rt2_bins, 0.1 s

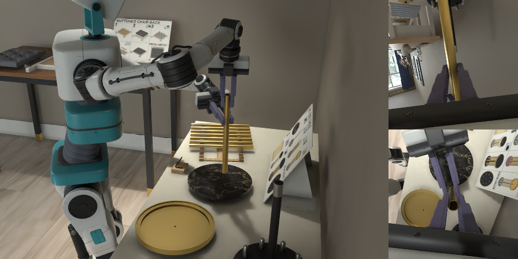R 485 -193 410, 5 15 -99, 94 -33 0, 19. L 484 -196 347, 6 -98 -18, 100 6 0, 19. Base. Camera 62 -1467 930, 21 88 -42, 97 -23 0

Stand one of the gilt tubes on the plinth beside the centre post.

0 128 128 128 128 128 128 255 128 128 128 128 128 128 195 128 128 128
